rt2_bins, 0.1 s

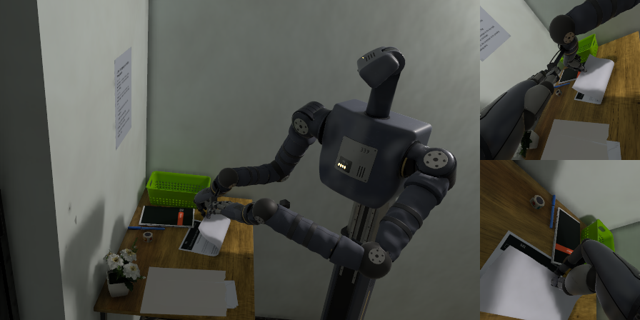R 315 -453 926, -25 -1 -97, 43 -89 -10, 0, tips 15 38 126, 17 51 126, 6 43 69, -10 41 61, -21 40 55. L 429 -199 1053, -4 -25 -97, 13 96 -25, 30, tips 55 -104 74, 27 -143 97, 5 -153 102, -17 -145 97, -39 -121 88. Camera 1278 584 1853, -66 -61 -43, -71 69 11

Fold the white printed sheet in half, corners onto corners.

0 133 121 121 128 128 128 255 128 128 128 128 128 128 128 128 128 128 128 128 128 128 128 128 128 128 128 128 128 176 128 128 128 128 128 128 128 128 128 128 128 128 128 128 128
